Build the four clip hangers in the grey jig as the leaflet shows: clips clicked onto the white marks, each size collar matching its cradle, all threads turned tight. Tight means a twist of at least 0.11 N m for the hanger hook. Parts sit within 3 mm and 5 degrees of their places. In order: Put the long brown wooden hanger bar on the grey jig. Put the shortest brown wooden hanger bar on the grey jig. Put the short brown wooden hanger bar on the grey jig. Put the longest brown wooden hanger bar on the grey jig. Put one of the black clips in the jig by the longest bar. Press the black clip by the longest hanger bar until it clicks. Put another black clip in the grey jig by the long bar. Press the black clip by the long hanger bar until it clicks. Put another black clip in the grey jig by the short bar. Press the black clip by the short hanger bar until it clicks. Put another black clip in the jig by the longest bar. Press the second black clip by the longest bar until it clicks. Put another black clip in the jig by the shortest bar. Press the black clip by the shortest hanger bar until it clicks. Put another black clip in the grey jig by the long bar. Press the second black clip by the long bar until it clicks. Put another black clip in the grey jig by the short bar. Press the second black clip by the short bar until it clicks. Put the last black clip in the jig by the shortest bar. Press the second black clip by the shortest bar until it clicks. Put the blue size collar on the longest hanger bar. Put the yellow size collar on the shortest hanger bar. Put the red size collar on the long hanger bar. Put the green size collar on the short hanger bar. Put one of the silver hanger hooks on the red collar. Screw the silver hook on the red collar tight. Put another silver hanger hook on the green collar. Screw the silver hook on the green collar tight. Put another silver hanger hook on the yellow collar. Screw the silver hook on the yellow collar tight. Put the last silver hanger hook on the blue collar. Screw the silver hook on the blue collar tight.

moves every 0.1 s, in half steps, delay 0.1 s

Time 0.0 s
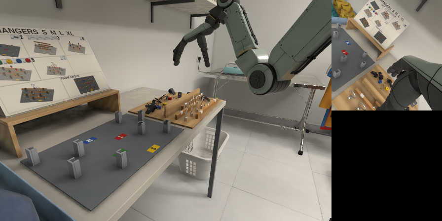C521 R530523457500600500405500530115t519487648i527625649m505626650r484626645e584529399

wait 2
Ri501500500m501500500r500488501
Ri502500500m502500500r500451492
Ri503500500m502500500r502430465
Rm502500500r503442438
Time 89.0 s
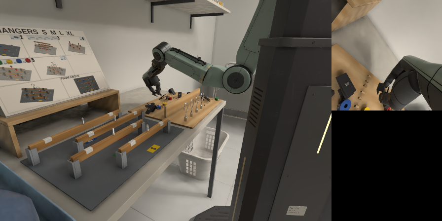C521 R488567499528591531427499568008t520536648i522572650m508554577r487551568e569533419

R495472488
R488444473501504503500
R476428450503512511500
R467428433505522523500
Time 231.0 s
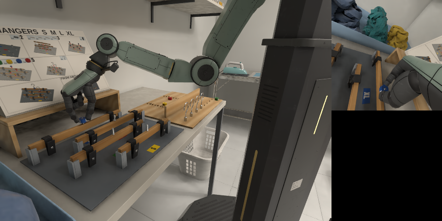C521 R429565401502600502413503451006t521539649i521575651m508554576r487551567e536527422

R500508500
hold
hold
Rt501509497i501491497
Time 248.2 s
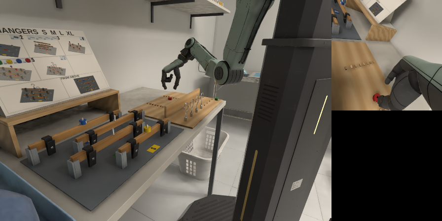C521 R510566520500600499400500498021t520529649i520584650m508552590r487548579e569532449

hold
R501500498
hold
R500506500
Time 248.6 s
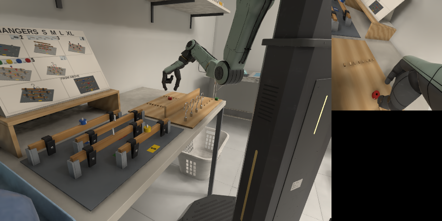C521 R510567521499600500400499498021t520529649i520584650m508552590r487548579e569532449

R498524499501498498500
R498542499
R498548499499500497500
R498544499
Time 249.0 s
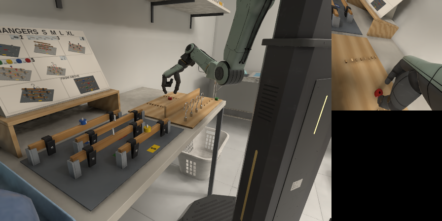C521 R510574522500600500400500497021t520529649i520584650m508552590r487548579e569532448

R501536498
R501528498
R500514500
R500504500
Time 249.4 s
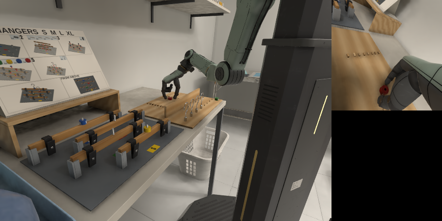C521 R510581521501600500400501497021t520529649i520584650m508552590r487549579e570533448

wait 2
Rt500502500i500497500
Rt499505500i500495500
Ri500494500
Rt500504500i501494500
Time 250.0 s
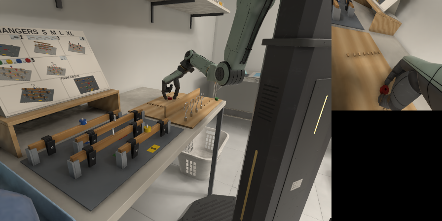C521 R510581521501600500400501498016t520532649i520582650m508552590r487548579e570533447

Rt500504500i501493500
Rt500504500i501493500
Rt500504500i501492500
Rt500504500i501492499
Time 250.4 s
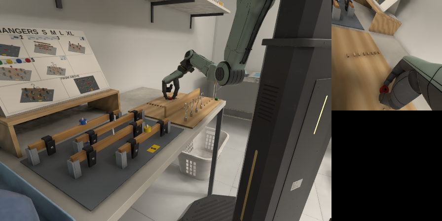C521 R510581521500600500400500498009t520536649i521577651m508552590r487548579e570533447

Rt500502499i501494498m500500499
Rt500507498i501491497m500500497r500500498
Rt501511497i502488496m500499496r500500496
Ri502489497m500500496
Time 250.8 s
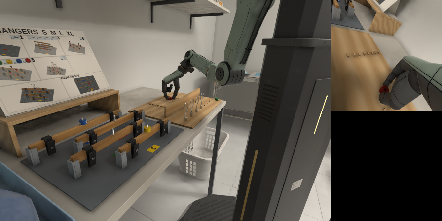C521 R510581521501600500400501498008t519536649i521574651m508552588r487549578e570533447

R500498500t501511497i502489497m500500496r500500497
R500492500m500500496r500500497
R498482499501500503500m500500496r500500497
R498470499m500500496r500501497
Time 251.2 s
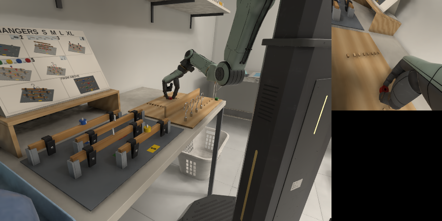C521 R510580521500600500400500498007t520537648i521574651m508552583r487549574e570533447

R500462500m500500496r500501497
R502458501
R500464500i501488497m500501497r500501497
R500478500
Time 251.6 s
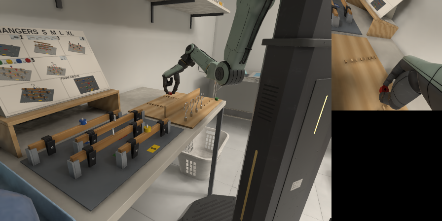C521 R510572521499600501400500498007t520537648i521574651m508552578r487550570e570533448

hold
Rm500501499r499501499
hold
R497500495498498499500
R484494470498494499500
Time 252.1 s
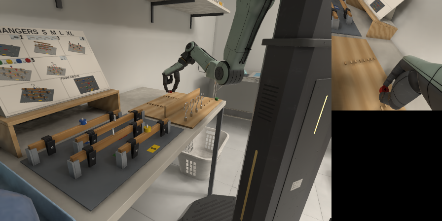C521 R510570521500600500400500497008t520537648i521574651m508554576r486551568e569532449

R471488440500488500500
R460486414502482501500
R453484399500478500500
R451482392498478499500
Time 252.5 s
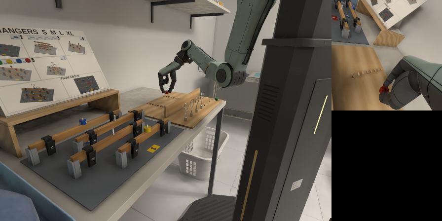C521 R502567507500600501401500487008t520537648i521574651m508554576r486551568e569534443

R450480394498478499500
R450482394497476501500
R451482392497476501500
R451480392497478501500
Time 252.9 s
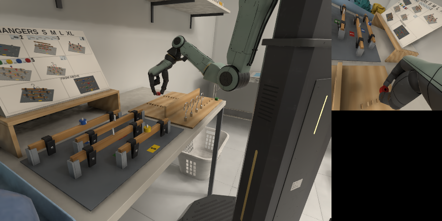C521 R491563483501600501405501470008t520537648i521574651m508554576r486551568e570535435

R450480394497478501500
R450482394497478501500
R448482393497478501500
R448480393497476501500
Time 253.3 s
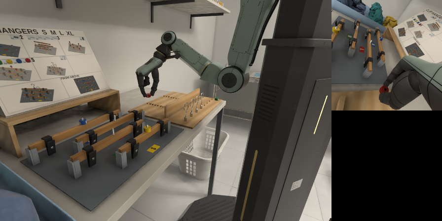C521 R480559459501600501411501454008t520537648i521574651m508554576r486551568e569535431

R448480393497476501500
R450480394497478501500
R450482394497478501500
R449482391497478501500
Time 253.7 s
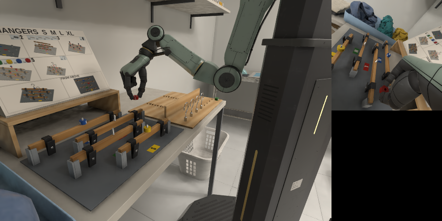C521 R469555436501600501420502440008t520537648i521574651m508554576r486551568e563535430

R448482393497478501500
R451490398497478501500
R458504409497480501500
R472526443496488501500
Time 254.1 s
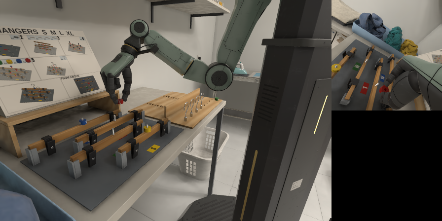C521 R458552413501600501432502427008t520537648i521574651m508554576r486551568e552532428

R486542477
R497530495497498501500
hold
R500500500
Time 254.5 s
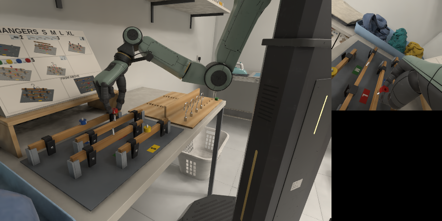C521 R456559408501600500435501424008t520537648i521574651m508554576r486551568e551532426

hold
R500502500
R500506500
R498508499499502502500
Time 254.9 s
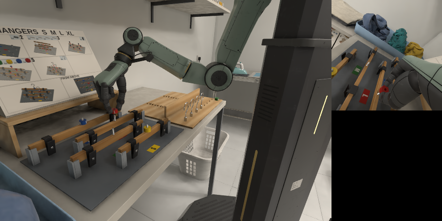C521 R456559408501600500435501424008t520537648i521574651m508554576r486551568e551532427

R498510499
R500510500
R500510500
R499510502
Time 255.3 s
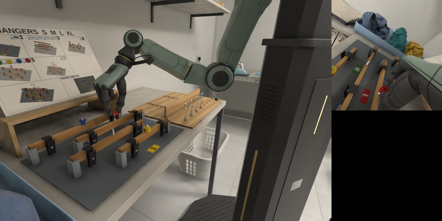C521 R456561408500600500434500425008t520537648i521574651m508554576r486551568e552532426

R500510500
R500510500
R500512500
R500512500
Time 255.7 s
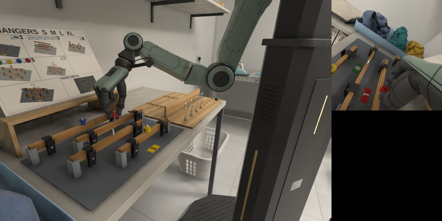C521 R455563408500600500434500425008t520537648i521574651m508554576r486551568e553533426

R500510500
R500510500
R500510500
R500510500
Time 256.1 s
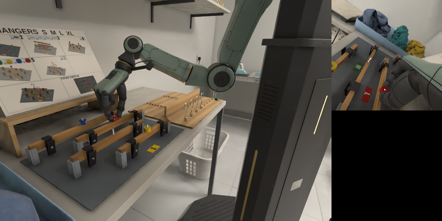C521 R455566408500600500434500425008t520537648i521574651m508554576r486551568e553533426

hold
hold
Rt500509498
Rt500504499i501495498
Rt501500500i500501500
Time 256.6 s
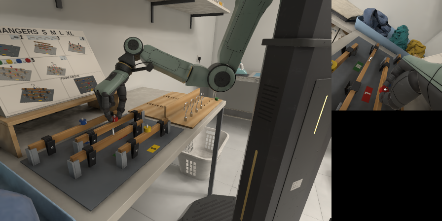C521 R455567408500600500434500425008t520537649i521574651m508554576r486551568e554533426

Rt500499500
Ri500501500
Ri500501500
R500500500t500499500i500502500
Rt500495500i499506500m500500501r500499501
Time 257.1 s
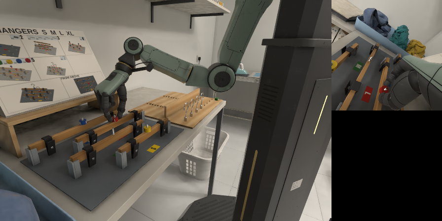C521 R455567408500600500434500425011t520535649i521575651m508554576r486551568e554533426

Rt499490500i498511499m500498505r500498506
Rt500493500i499508499m500496507r501497508
Rt500497500i500503500m500500506r501498508
Rt500501500m500500508r500500506
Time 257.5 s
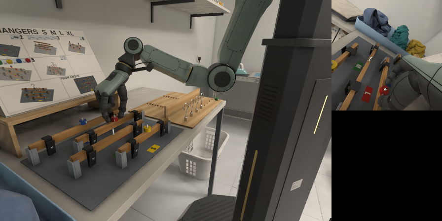C521 R455567408500600500434500425022t519527649i520584650m508552581r486549573e554533426

Rt500502500i500499500m500501507
Rm500499504r500500502
Rm499501502
R500498500
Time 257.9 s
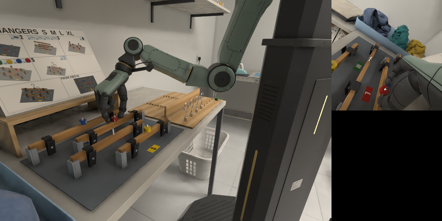C521 R455567408500600500434500425021t520528649i520584650m508552588r486549579e554533426

hold
R502480507500502500500
R503452518500504500500
R506450548500512500500
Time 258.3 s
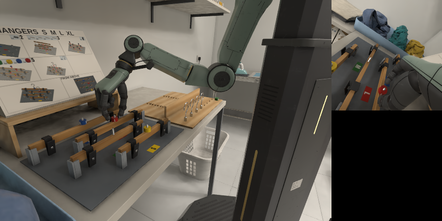C521 R456564409500600500433500425021t520529649i520584650m508552589r487548580e554533426

R511472590501522498500
R517490617501528498500
R522496622500530500500
R533498620500528500500
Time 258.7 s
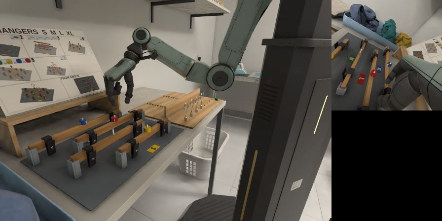C521 R458558429500600499422500438021t520529649i520584650m508552589r487548580e555533430

R545498615503528499500
R558498607503528499500
R571500598503528499500
R582500591503526499500
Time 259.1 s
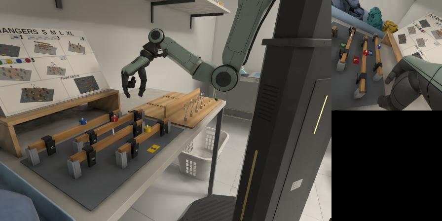C521 R469557453499600499410499456021t520529649i520584650m508552589r487548580e562534433

R588500585503524499500
R591500584503524497500
R591502584501526496500
R591502584501526498500
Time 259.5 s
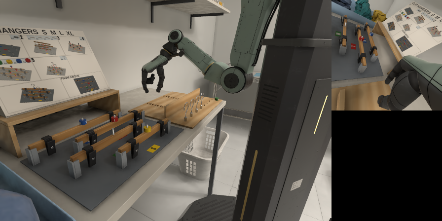C521 R489557472499600500403499474021t520529649i520584650m508552589r487548580e572535430

R593500584503524499500
R593500582503524497500
R595504578501524496500
R598506573501522496500
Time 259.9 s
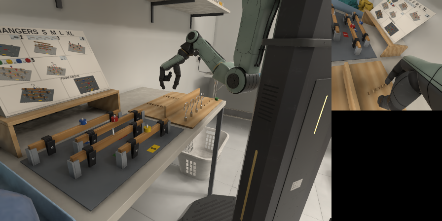C521 R509557490499600500400499493021t520529649i520584650m508552589r487548580e576536428

R604506569501520496500
R606506563501520498500
R607508559501518496500
R611510554501518496500
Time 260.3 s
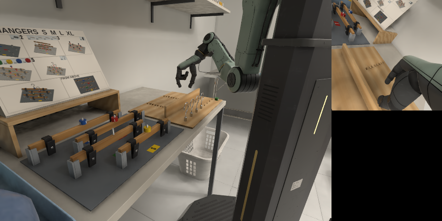C521 R532558505499600499400499508021t520529649i520584650m508552589r487548580e577536430

R614512549501516496500
R616512543501514496500
R617512541501514496500
R616514539501514498500
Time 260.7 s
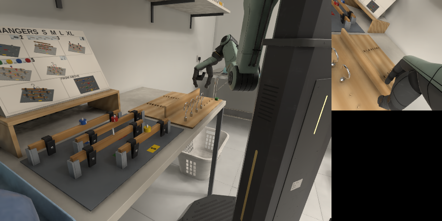C521 R558561515499600500402499520021t520529649i520584650m508552589r487548580e579535434

R614514538501514498500
R595520532501512496500
R563530520499508496500
R532526510
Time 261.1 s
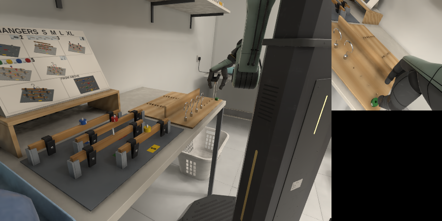C521 R580565522499600500404499529021t520529649i520584650m508552589r487548580e584534440

R511512506
hold
R500500500
hold
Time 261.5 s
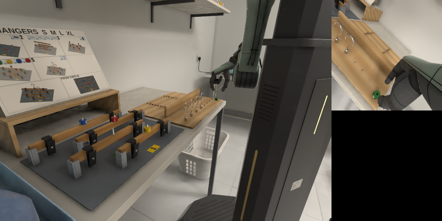C521 R582567523500600500405500530021t520529649i520584650m508552589r487548580e585534441

R500514500
R497536503
R497548503
R497548503502500501500
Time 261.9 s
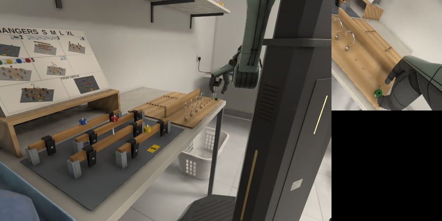C521 R582571523500600500405500530021t520529649i520584650m508552589r487548580e585534441

R499542502
R500534500
R500520500
R501510498
